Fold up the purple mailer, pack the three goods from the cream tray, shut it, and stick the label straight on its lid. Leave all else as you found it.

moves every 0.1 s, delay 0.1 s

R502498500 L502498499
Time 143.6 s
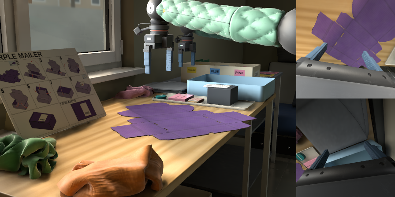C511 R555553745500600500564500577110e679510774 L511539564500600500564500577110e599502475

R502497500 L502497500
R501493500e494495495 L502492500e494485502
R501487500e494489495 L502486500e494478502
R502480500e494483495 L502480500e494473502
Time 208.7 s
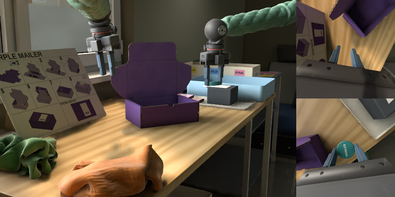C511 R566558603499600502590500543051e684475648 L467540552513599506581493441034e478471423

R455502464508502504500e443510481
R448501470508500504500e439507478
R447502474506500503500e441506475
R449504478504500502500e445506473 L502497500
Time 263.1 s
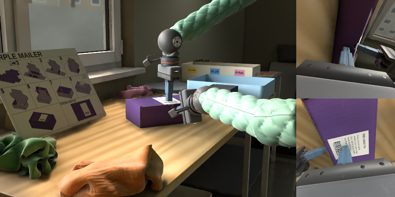C511 R521567572499600502462498592000e620455625 L526574559465537586486407534000e579538391

R509502481
R506499490e497502497 L500497500500500500510
R503486497e499493501 L499488491500500500508
R504469500499500499515e502484506 L494478480500500500523
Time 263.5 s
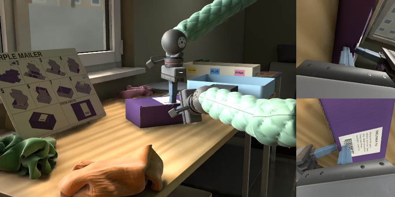C511 R524567565500600501461499592000e619455625 L526574558465537586485407534004e579538391

R513457507e511476515 L482470477
R523455514499500500536e522473523 L469466480500500501532
R532461521e529474526 L462465485
R537467524500500500516e533477526 L460466486500500500517
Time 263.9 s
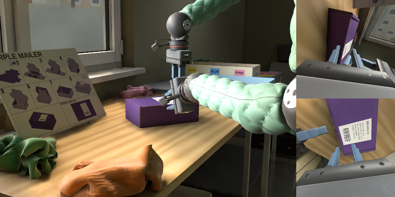C511 R530551569500600500462500592036e624445631 L516562550465537586486407534041e569530382

R536472524e532480523 L463468487
R532477520500500499508e527483518 L469473488500500500507
R525481515e521488513 L476478490
R518486510e517492510 L483483493
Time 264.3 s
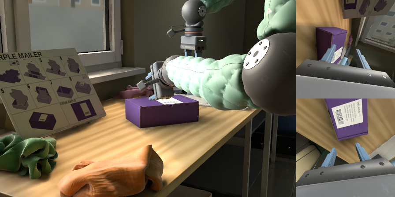C511 R544540579500600500462500592060e638435642 L501550545465538586485407535060e551517376

R511492506e507495504 L491490496
R505497502500500500500e500499500
Re498502499
hold
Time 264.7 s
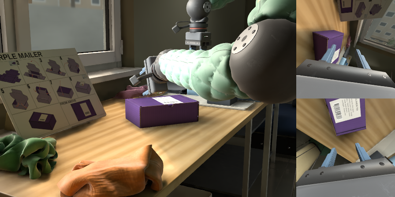C511 R547538581500600500462500592060e643432644 L497547543465538586485407535060e546512374

hold
R501498500
hold
R500498499
hold
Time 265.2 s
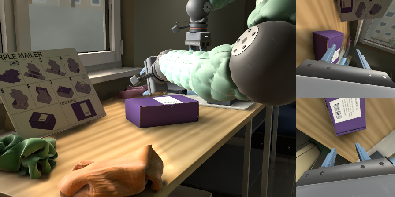C511 R547538581500600500462500592060e643432645 L498547543465537586486407535060e546513374

R501499500
hold
hold
hold
hold
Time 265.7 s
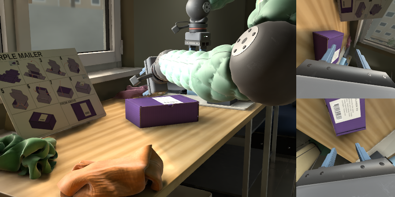C511 R547538581500600500462500592060e643432644 L497547543465537586486407535060e546513374

hold
hold
hold
hold
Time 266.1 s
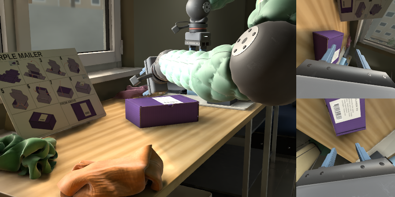C511 R547538581500600500462500592060e643432644 L497547543465537586486407535060e546513374

hold
hold
hold
hold
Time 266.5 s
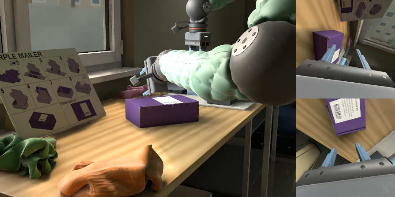C511 R547538581500600500462500592060e643432644 L497547543465537586486407535060e546513374

done
